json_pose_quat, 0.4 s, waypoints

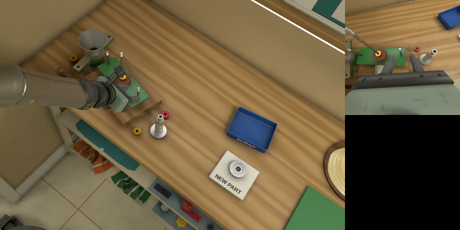R 655 -90 156, 70 -10 -71, -14 -99 0, 45. Base. Camera 228 -472 1052, 44 23 -87, 60 -79 10
{"arm": {"position": [0.655, -0.090, 0.156], "rotation": [0.026, 0.921, -0.066, 0.383], "gripper": 0.045}, "base": [0.000, 0.000, 0.000]}

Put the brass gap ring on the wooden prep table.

{"arm": {"position": [0.670, -0.002, 0.163], "rotation": [0.000, 0.924, -0.001, 0.384], "gripper": 0.039}}
